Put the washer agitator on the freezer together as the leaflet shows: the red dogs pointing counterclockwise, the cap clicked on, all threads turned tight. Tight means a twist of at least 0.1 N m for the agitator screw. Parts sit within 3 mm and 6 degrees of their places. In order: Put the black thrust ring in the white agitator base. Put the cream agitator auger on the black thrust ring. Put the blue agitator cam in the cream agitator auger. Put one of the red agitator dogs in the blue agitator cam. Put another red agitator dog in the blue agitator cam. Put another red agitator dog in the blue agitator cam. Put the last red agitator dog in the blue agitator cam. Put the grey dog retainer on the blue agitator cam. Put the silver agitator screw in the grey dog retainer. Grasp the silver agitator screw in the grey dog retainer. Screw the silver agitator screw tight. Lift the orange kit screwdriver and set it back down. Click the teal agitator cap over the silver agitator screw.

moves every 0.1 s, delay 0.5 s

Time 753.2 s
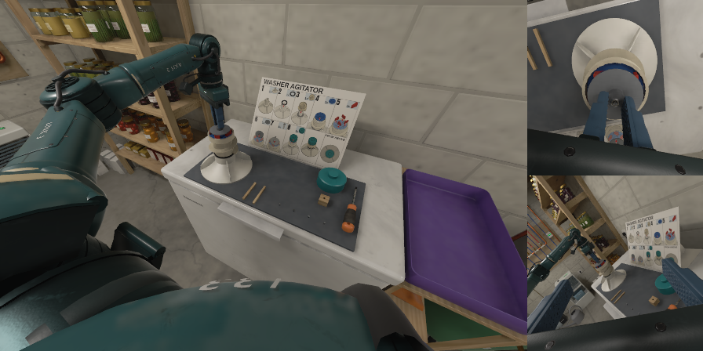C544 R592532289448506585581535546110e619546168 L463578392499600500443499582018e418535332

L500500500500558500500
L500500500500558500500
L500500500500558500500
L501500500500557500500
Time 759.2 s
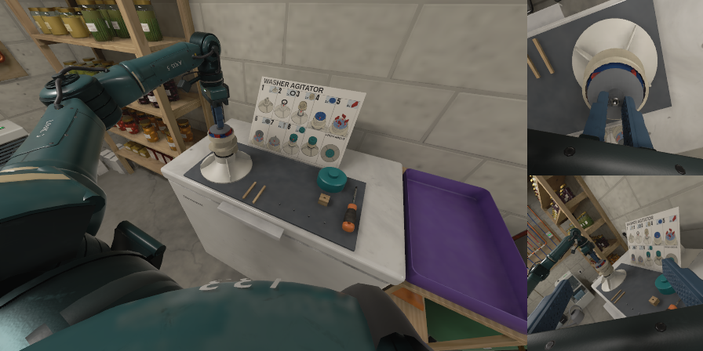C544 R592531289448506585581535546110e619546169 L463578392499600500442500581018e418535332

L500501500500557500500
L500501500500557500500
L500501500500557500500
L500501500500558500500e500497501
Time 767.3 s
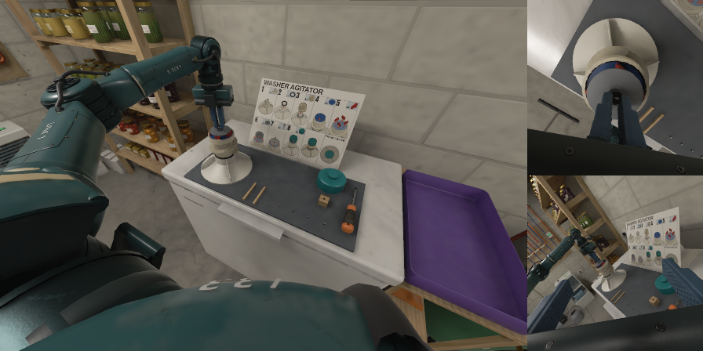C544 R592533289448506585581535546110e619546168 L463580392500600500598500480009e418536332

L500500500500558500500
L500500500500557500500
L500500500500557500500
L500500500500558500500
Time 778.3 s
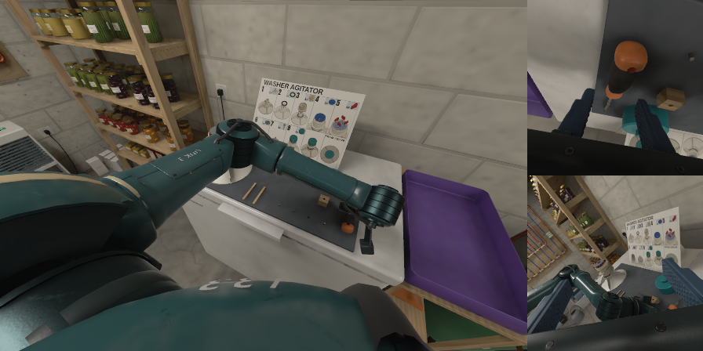C544 R592533289448506585581535546110e619546168 L567613328527582551411500546050e485554331

L500506500
L500502500
hold
L500500500500500500460
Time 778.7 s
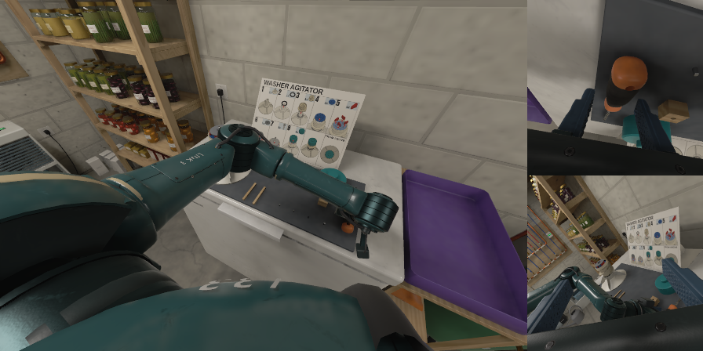C544 R592533289448506585581535546110e619546168 L567619327527582550412500547050e485557330

L500500500500500500460
L500500500500500500460
L500501500500500500461
hold
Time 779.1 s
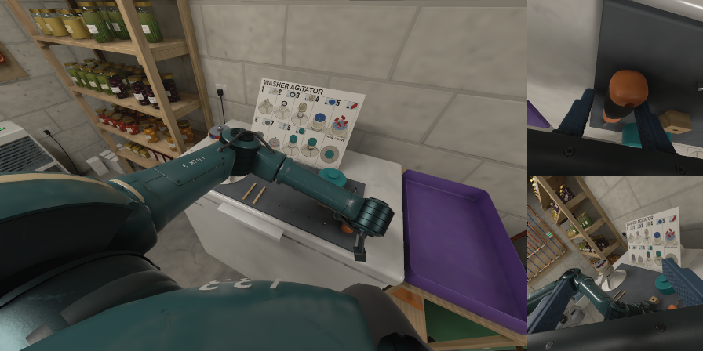C544 R592533289448506585581535546110e619546168 L567623327527582550412500547050e486559329

hold
hold
hold
L500493500
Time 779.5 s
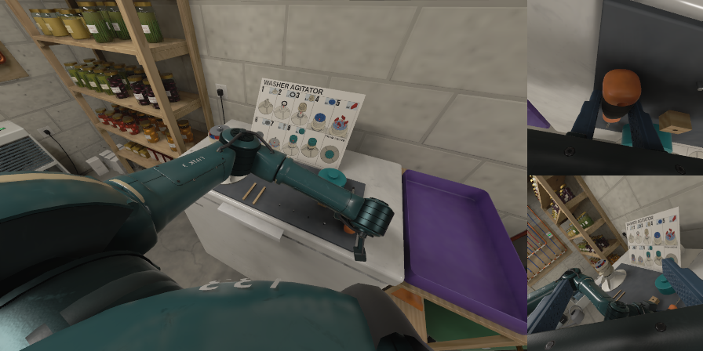C544 R592533289448506585581535546110e619546168 L568623327527582550412501547033e486559329

L499484500
L499470501
L496460502500498500500
L488457506496489500500
L479460511491479500500
L469465516486469499500
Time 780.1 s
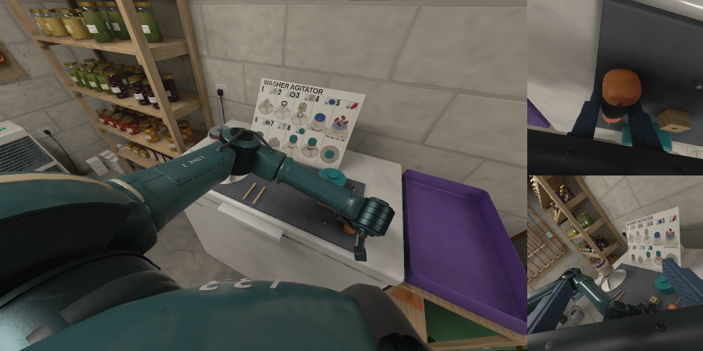C544 R592533289448506585581535546110e619546168 L567620327527582550412500547033e485557330

L463469518484463499500e482494508
L460471519483460499500e481491508
L459472518483460500500e478477509
Re500501500 L460471518484460499500e474468509
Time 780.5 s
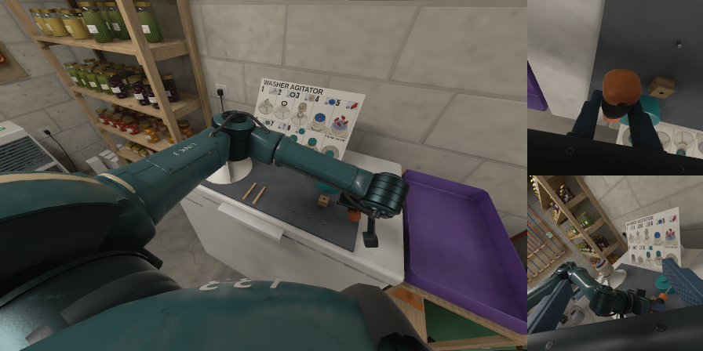C544 R592533289448506585581535546110e619546168 L562603330520585549406503533033e483549333

L461471518484460497500e469471508
Re500499500 L463470519486460492500e462482507
L465470520490460488500e456492506
L466471520492460486500e451496503
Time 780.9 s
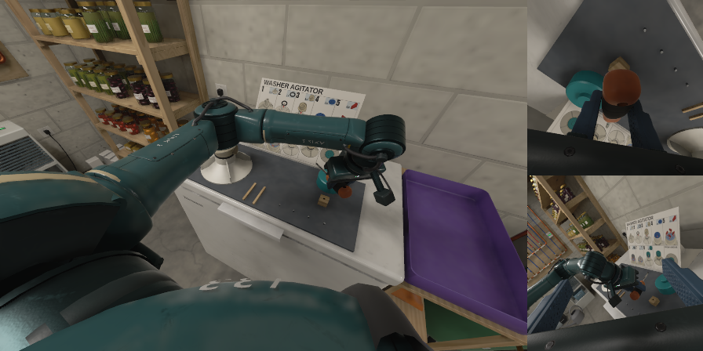C544 R592533289448506585581535546110e619546168 L549592337500594534401506485033e477546335

L467469520492460485500e451495500
L467470520492461485500
L468469522493461485500
L468470523496461485500
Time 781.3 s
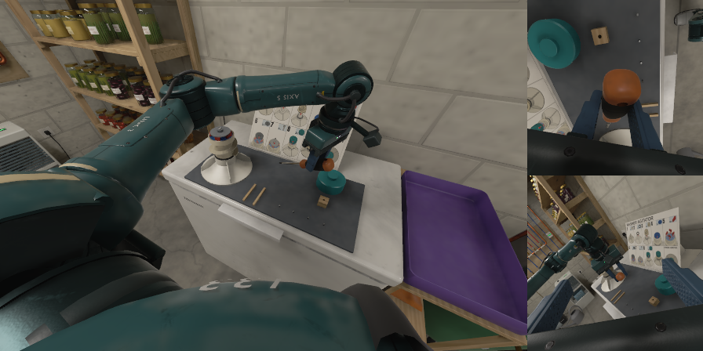C544 R592533289448506585581536546110e619546168 L531579346496600509432504427033e459536339

L467469525500461485500
L466469526505461485500
L465469527507460486500
L465468527508460486500
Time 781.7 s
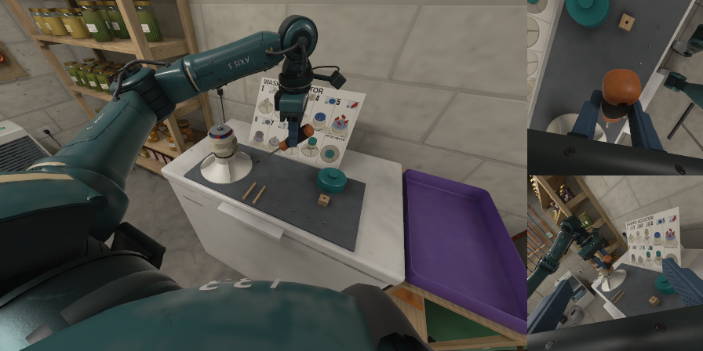C544 R592532289448506585581535546110e619546168 L519566353513599501477504403033e443533339

L464468528509461486500
L462471528509461486500
L460476529510460487500
L457484530513460491500
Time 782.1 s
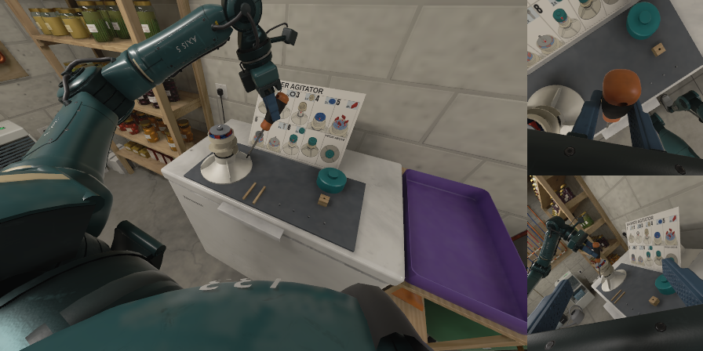C544 R592532289448506585581535546110e619546168 L503552365532593520541505409033e421532333

L454491530515461495500
L453496529515462497500e490500493
L456499526514465498500
L466500519510473498500
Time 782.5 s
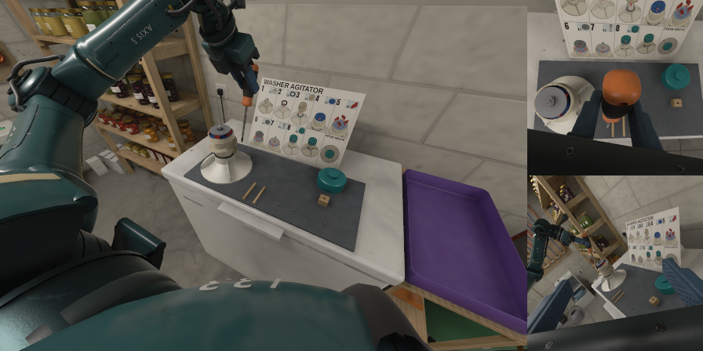C544 R592532289448506585581535546110e619546168 L488540378530581550585502447033e410531327

L478501512507483499500
L490500506503491500500
L497500502
hold
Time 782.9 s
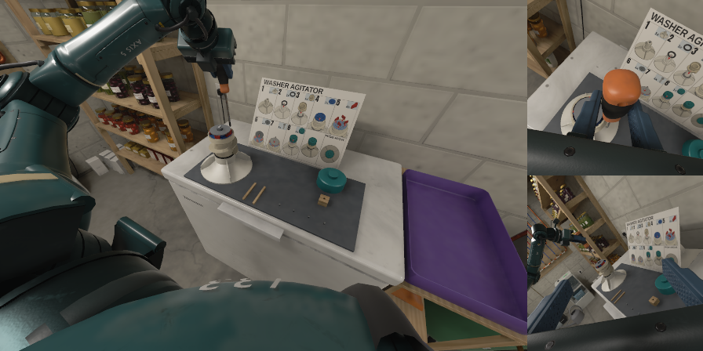C544 R592533289448506585581535546110e619546168 L469538390500567575600501499033e405532324

hold
L500504500499501502500
L500508500498501505500
L500510500
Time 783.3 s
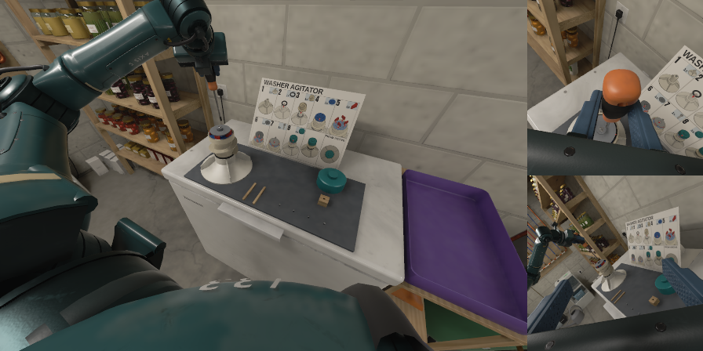C544 R592533289448506585581535546110e619546168 L463538393488562577599500516033e405533324

L501508500499500503500
L500507500
L500507500
L500507500
L500505499
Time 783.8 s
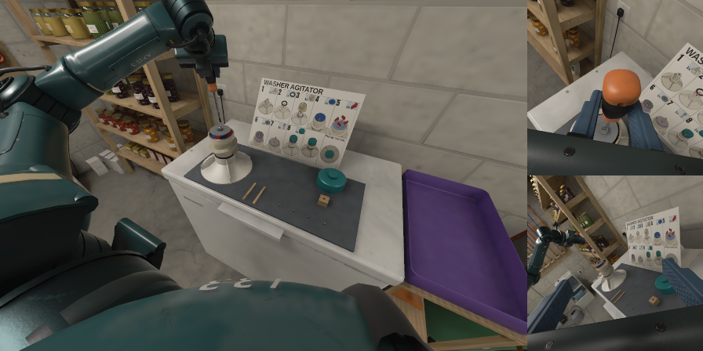C544 R592533289448506585581535546110e619546168 L463539393486563577599503515033e405533324

L500504500
hold
L500505501
hold
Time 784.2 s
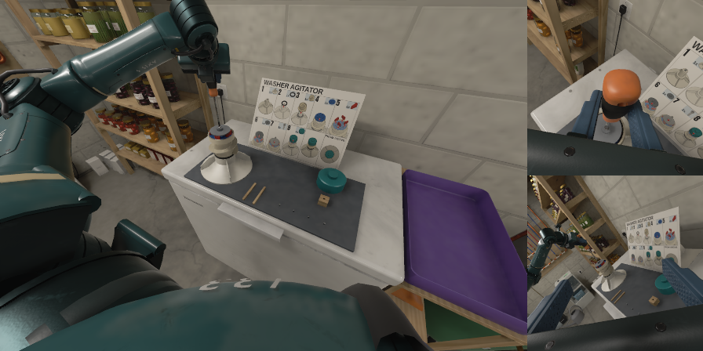C544 R592533289448506585581535546110e619546168 L463543393485563576599506515033e405534325

L500505501499501500500
L500504501499507500500
L500504501499513500500
L500504501499516500500
L501504501499517500500
L501504501499517500500
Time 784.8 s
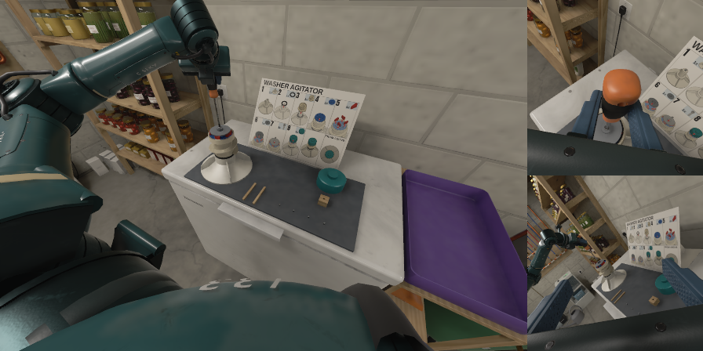C544 R592533289448506585581535546110e619546169 L463543393485562577599506515033e405534325

L502505501499518501500
L502505501499518501500
L501505501499517501500
L501505501499512500500
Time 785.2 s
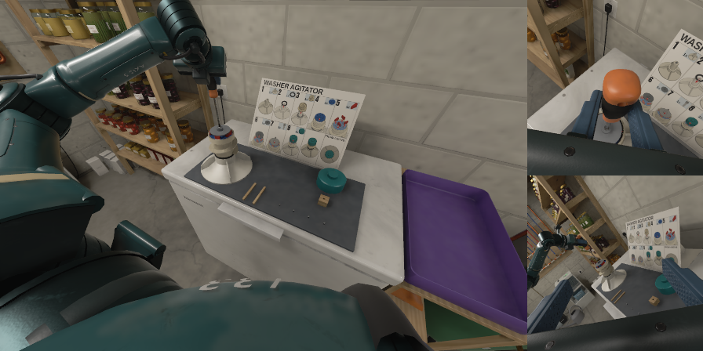C544 R592533289448506585581535546110e619546169 L463543393499562578600505497033e399536320

hold
hold
L501498501499502501500
L502490499499503501500
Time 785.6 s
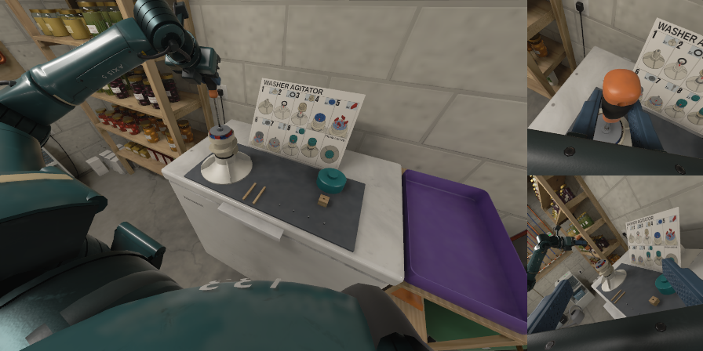C544 R592533289448506585581535546110e619546169 L463543393517562576597506474033e394537314

L511481493497509502500
L522477485494516504500
L536488477490525507500e516489515
L546500471488532508500
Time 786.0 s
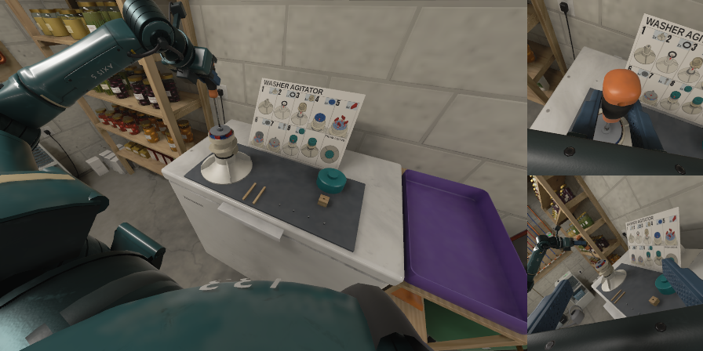C544 R592533289448506585581535546110e619546168 L463543393521562575595505468033e393537314

L549509467488536510500
L547516466489537512500
L544523468491537515500
L540529470494537517500
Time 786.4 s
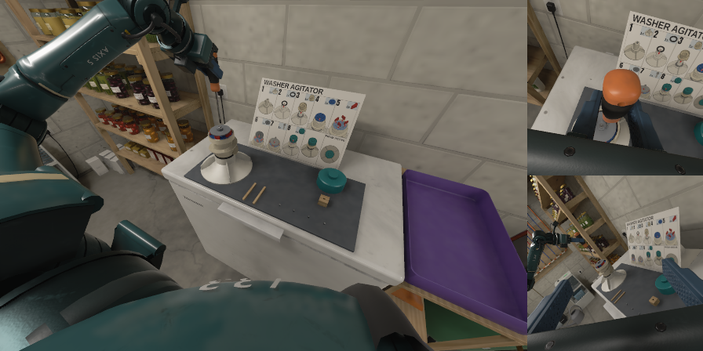C544 R592533289448506585581535546110e619546168 L470536389530568566588507453033e398534318

L538532471496536517500
L536533472496536516500
L535533473496536517500
L535533474497536517500
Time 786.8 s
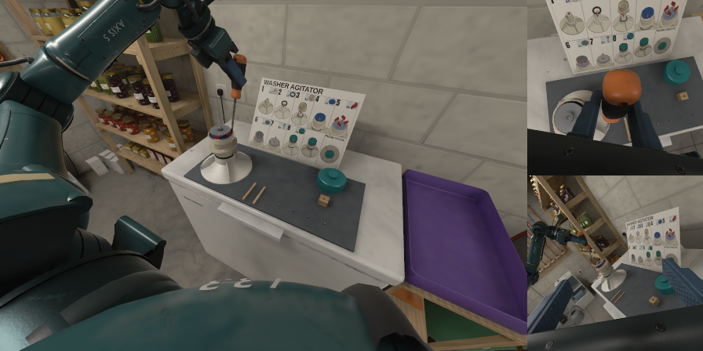C544 R592533289448506585581535546110e619546168 L489541375544583533551507414033e409531327

L535532476502535516500
L535531477508535514500e542500509
L535531478511536513500e541499506
L535531479511536513500
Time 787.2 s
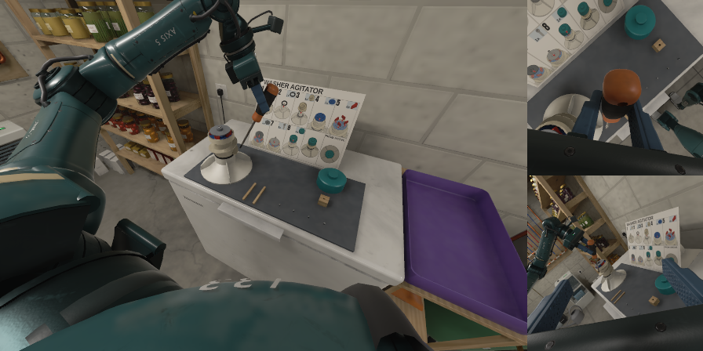C544 R592533289448506585581535546110e619546168 L505554363532594506498507400033e425532335

L535531480511535513500
L536530480512535513500
L537530481513536510500
L539530481514536507500
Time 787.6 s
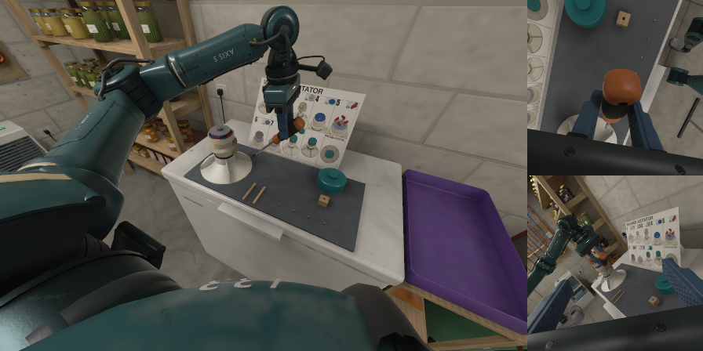C544 R592533289448506585581535546110e619546168 L518567354513599499454506412033e439533339

L540530481516535503500
L541529481517535500500
L542529481518536499500
L542529481517536499500
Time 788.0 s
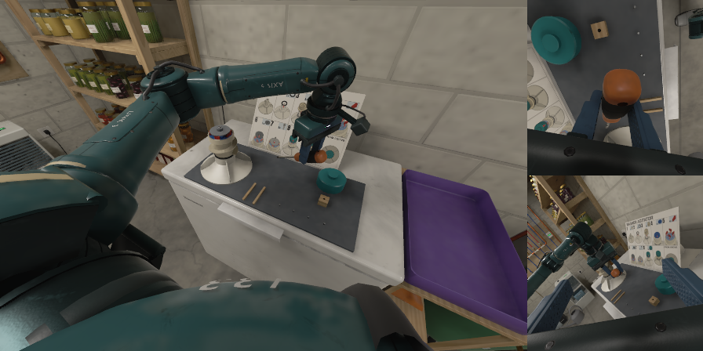C544 R592533289448506585581535546110e619546168 L534581344496599516411504454033e463534339

L539532481516534499500
L534534484514529498500
L521539490509518499500
L510541496503507499500
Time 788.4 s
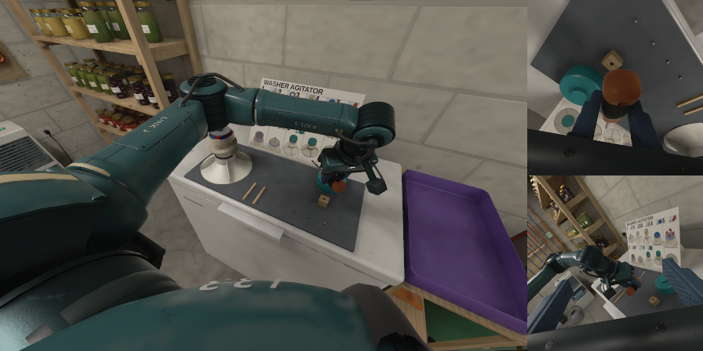C544 R592533289448506585581535546110e619546168 L551594336507592538400505506033e477537336

L503534499
L500523500
L499514501
L499510500
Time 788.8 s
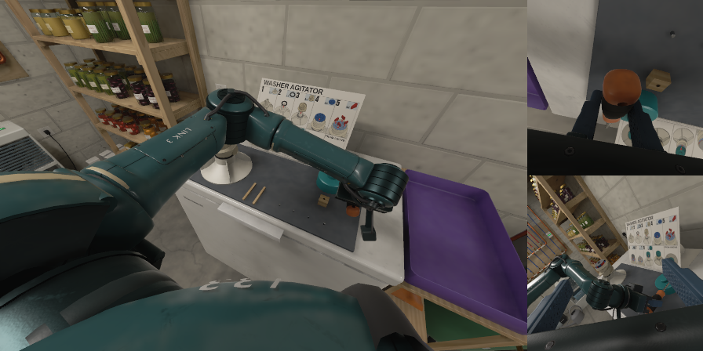C544 R592533289448506585581535546110e619546168 L566608328529582550414500550033e486544332

L500506500
L500502500
hold
hold
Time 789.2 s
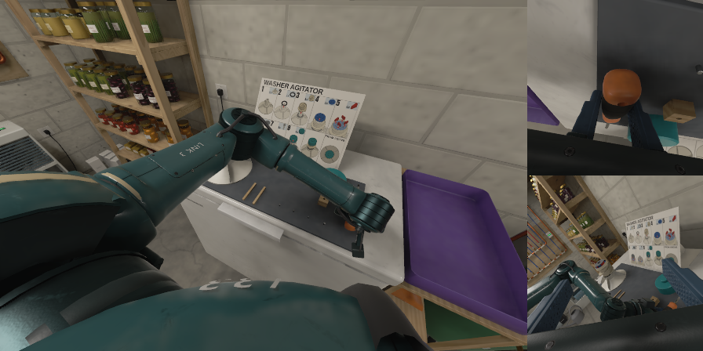C544 R592533289448506585581535546110e619546168 L568621328530581550415500552033e487550331

L500501500500500500515
hold
hold
hold
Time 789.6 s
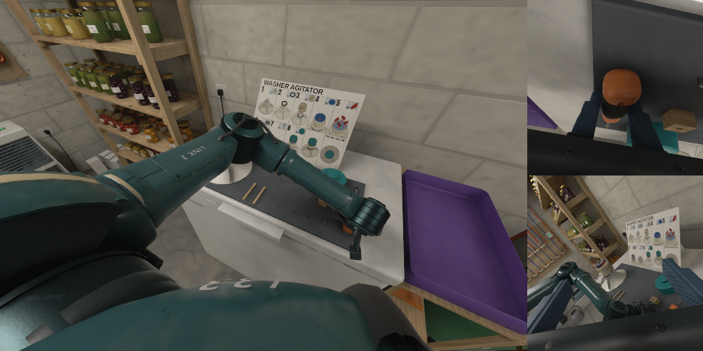C544 R592533289448506585581535546110e619546168 L568623328530581550415500552033e487551330

L500496500
L500489500
L500477501
L500464500
L499460503498495500500
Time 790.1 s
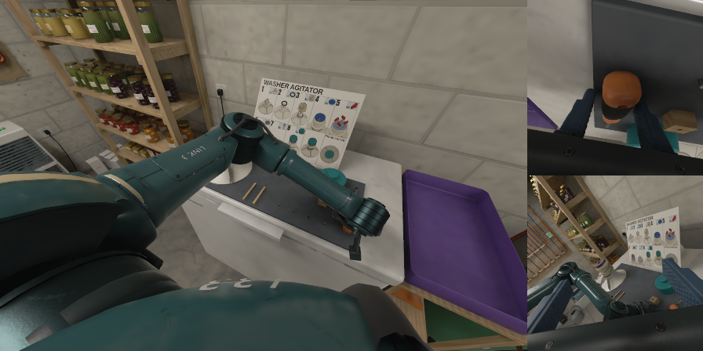C544 R592533289448506585581535546110e619546168 L568623328530581550415500552048e487551330

L497467508495486499500
L496478514491476499500
L494489515487467498500
L494497514485461498500
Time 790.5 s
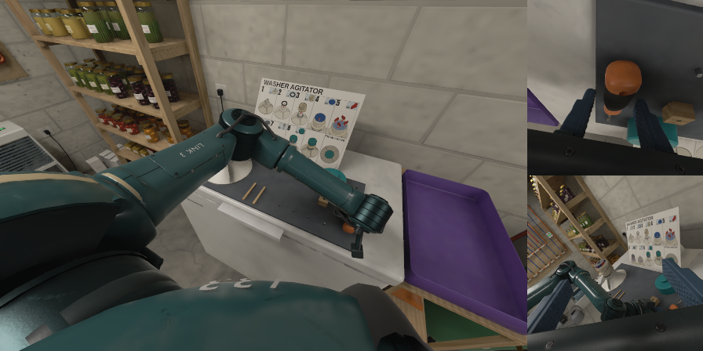C544 R592533289448506585581535546110e619546168 L568618328530581550415500552048e487548331

L493501514484459498500
L494502514484459497500
L494501515485459497500
L495501513485460498503
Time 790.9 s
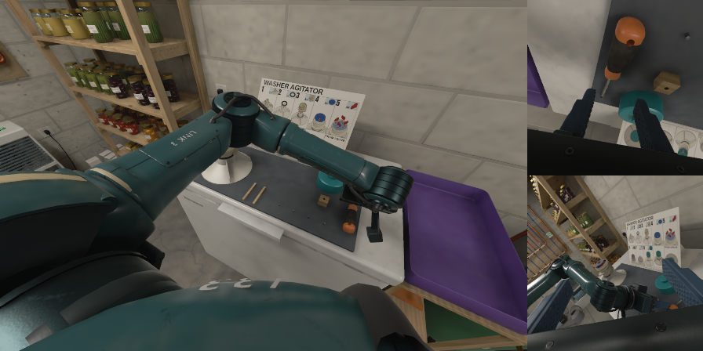C544 R592533289448506585581535546110e619546168 L566604332519586548405505530048e487542331

L496500512485460497500
L497500513487460494500
L499498518491460490500
L500496521494459487500
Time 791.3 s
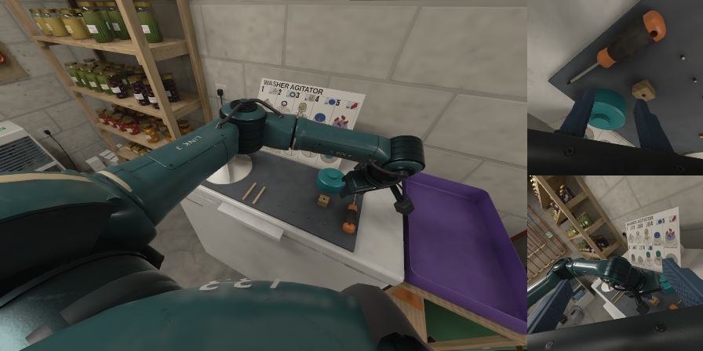C544 R592533289448506585581535546110e619546168 L564604338498595531405508469048e491545329

L500496520495459486500
L501496519496460486500
L501495519499460485500
L501495521502459485500e475509510
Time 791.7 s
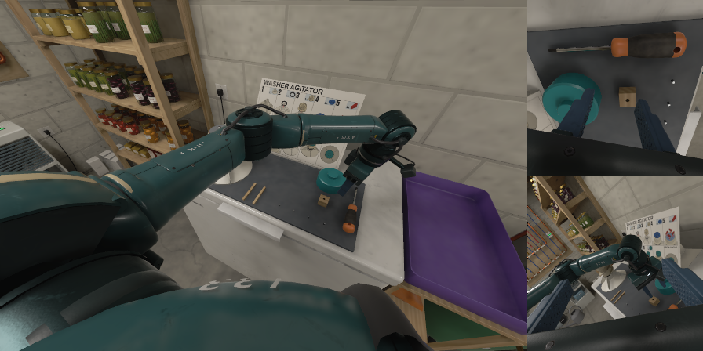C544 R592533289448506585581535546110e619546168 L562604344492599507439501421051e492548328

L500496522504459486500e477511507
L500500522504462487500e482509505
L499507523504468489500
L498514520503478493500
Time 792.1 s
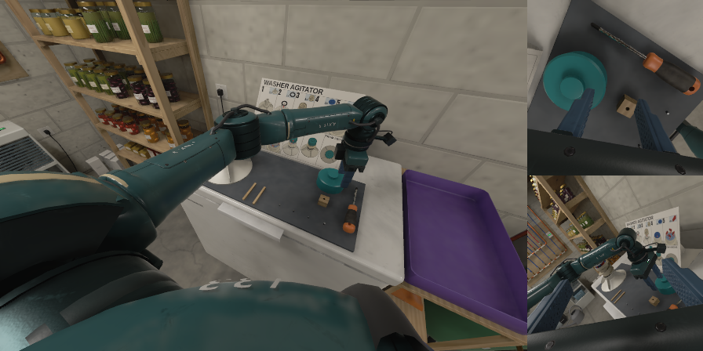C544 R592533289448506585581535546110e619546168 L563602352510600501495501400051e483550332

L499515514
L499512508501498499500
L500506503
L500501501500500500500
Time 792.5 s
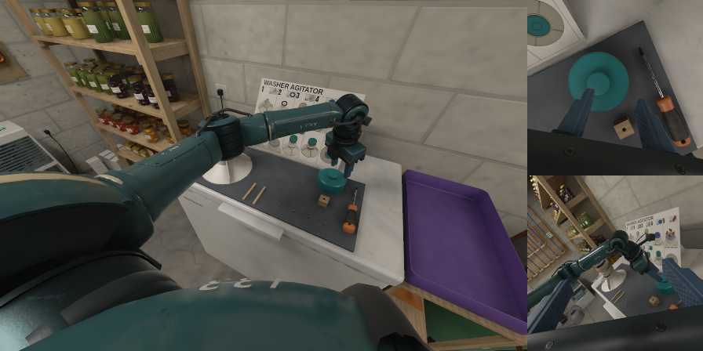C544 R592533289448506585581535546110e619546168 L563601360524596514544502410051e477553334

L500500500
hold
L500502500
L501506500
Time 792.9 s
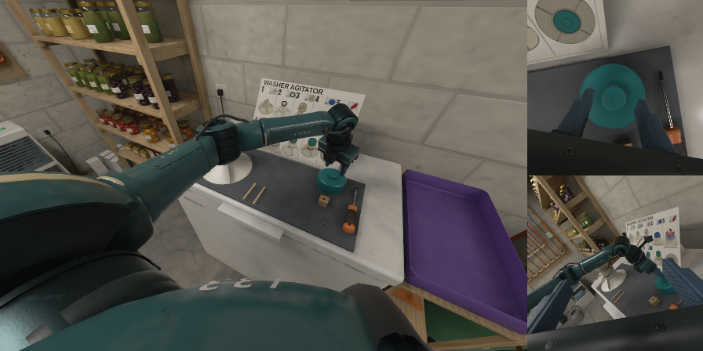C544 R592533289448506585581535546110e619546168 L562607366527594521561500421051e475556334

L502510500
L502512499
L501512500
L501510500
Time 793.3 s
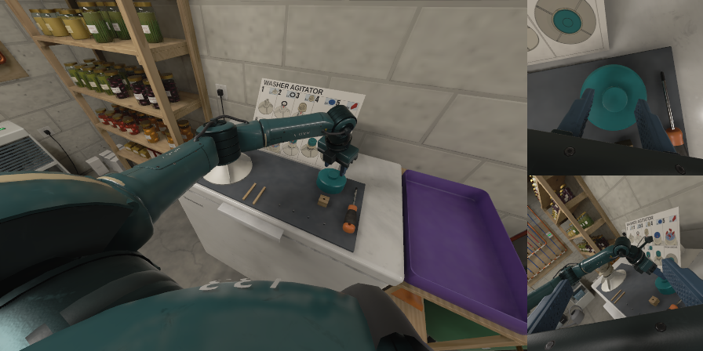C544 R592533289448506585581535546110e619546168 L563607366527594521561500421051e475556334

L500507500
L500503500
hold
L500500500500500500474
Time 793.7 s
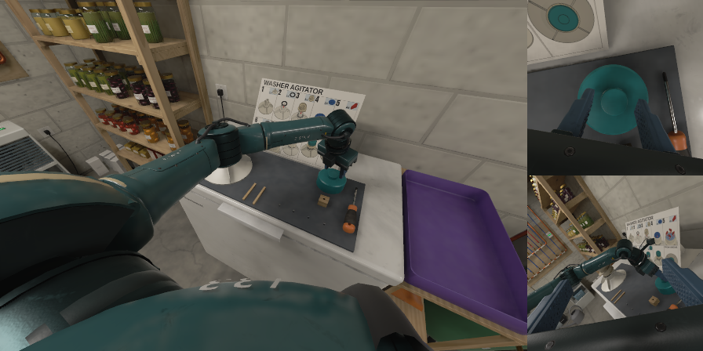C544 R592533289448506585581535546110e619546168 L563610366527594521561500421051e476558334

hold
hold
hold
hold
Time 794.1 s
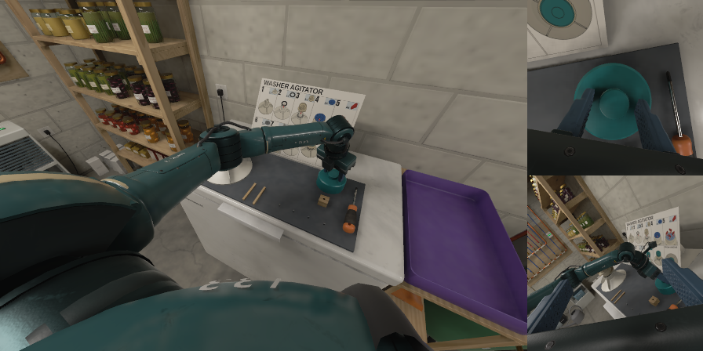C544 R592533289448506585581535546110e619546168 L563613367527594521561500421051e476559333

hold
hold
hold
L500493500
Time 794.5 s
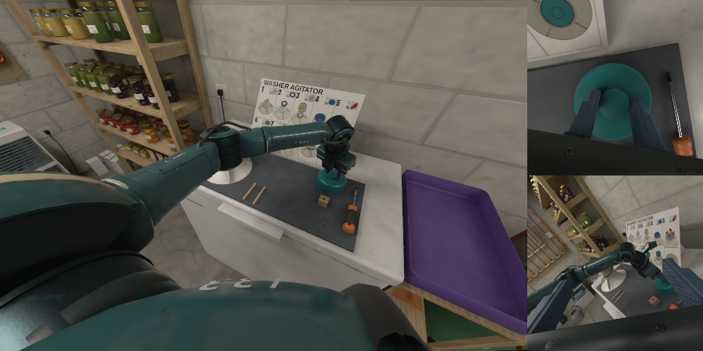C544 R592533289448506585581535546110e619546168 L563613366527594521561500421034e476559333

L498485501
L492472502500499500500
L484464504500497500500
L472463507500494500500
L462466510500492500500
L457469512499492500500
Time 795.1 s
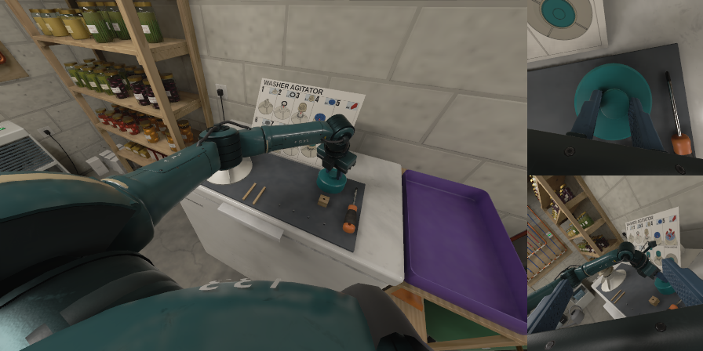C544 R592533289448506585581535546110e619546168 L563611367527594521561500421034e476558334

L456470511499492500500
L456471511500492500500
L456471511500492500500
L456471512499491500500
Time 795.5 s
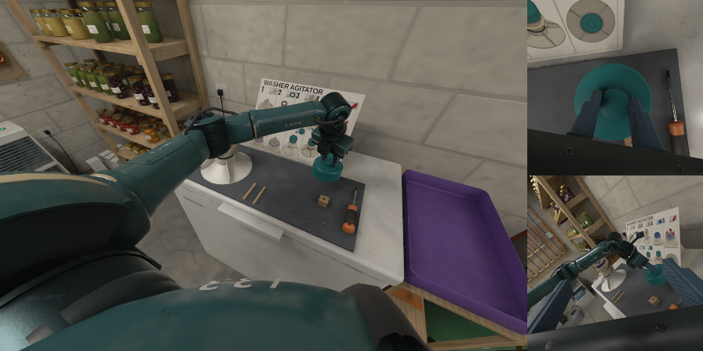C544 R592533289448506585581535546110e619546168 L552596369525594523567501426034e466552338

L456470512500491500500
L456470511500492500500
L455471511500492500500
L454474511499492501500
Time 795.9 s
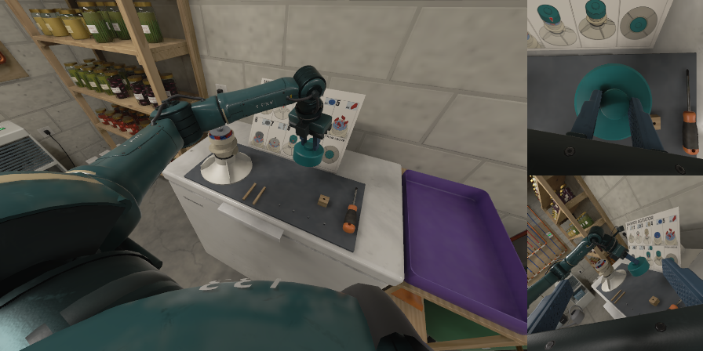C544 R592533289448506585581535546110e619546168 L534584374523594526575500434034e450547340

L453477512499491501500
L451485513500491500500
L449492513500492500500
L451499512500493500500
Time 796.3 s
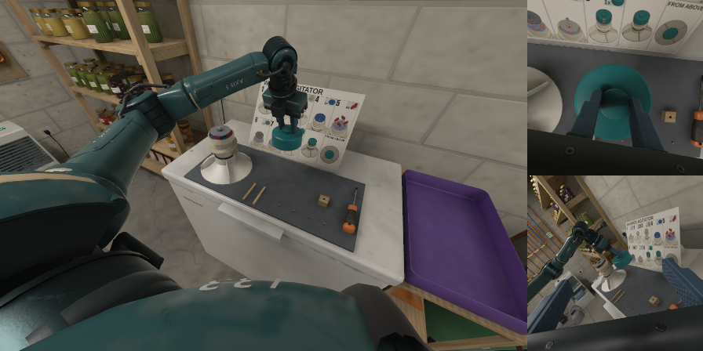C544 R592533289448506585581535546110e619546168 L517573379520594528582500442034e440543339

L456501511500493500500
L467502509500494500500
L478501506500496501500
L490501503
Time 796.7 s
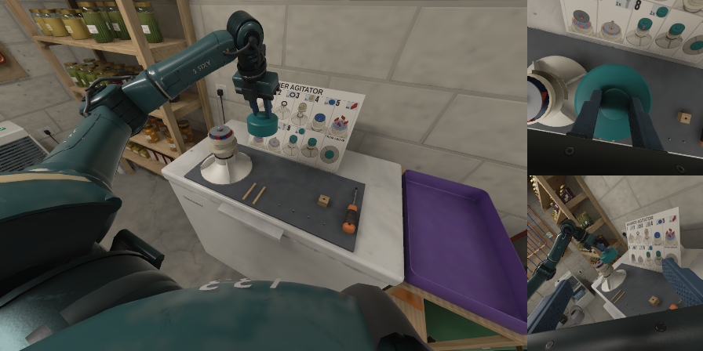C544 R592533289448506585581535546110e619546168 L495564385516594530589500454034e424540335

hold
L500500500
hold
L499500500
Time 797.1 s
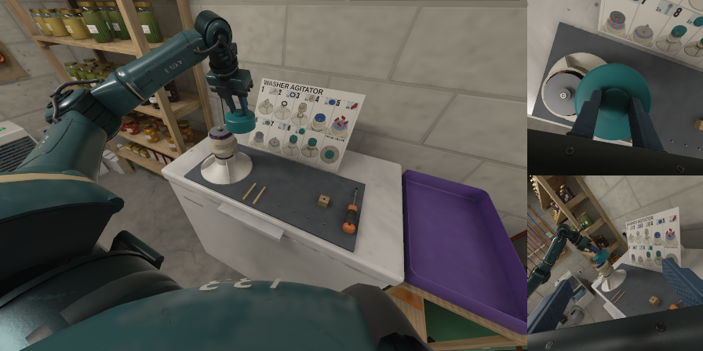C544 R592533289448506585581535546110e619546168 L481565388514594531592499461034e416540331

L493500501501500499500
L484500502502500499500
L471500503503500498500
L463502505504500498500
L467508504504500499500
L478515503
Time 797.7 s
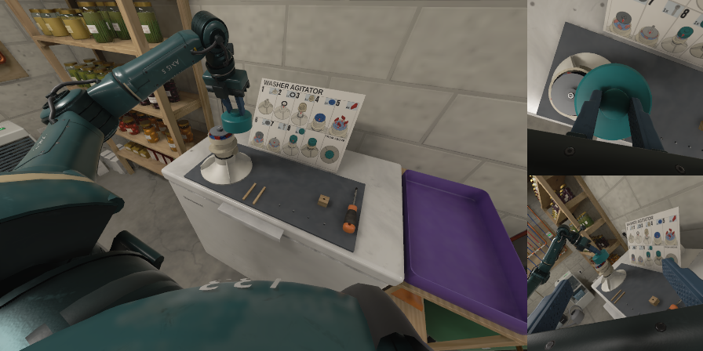C544 R592533289448506585581535546110e619546168 L479565389513594532592500462034e414540330

L490518501501500500500
L496517501
L499513500
L500508500
